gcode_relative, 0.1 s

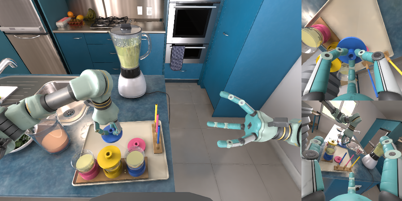R 393 -211 292, 21 98 1, 98 -21 0, 142, tips 0 -82 146, 71 41 147, -71 41 146. L 455 160 151, 0 0 -100, 100 -1 0, 18, tips 0 16 145, 15 -9 146, -15 -8 145. Base. Head 0 43. Camera 109 -1 644, 73 0 -68, 0 -100 0

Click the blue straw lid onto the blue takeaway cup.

T2 G91 G1 X-15.8 Y-17.4 Z3.1 A0.0 B0.0 C0.0 S2.8
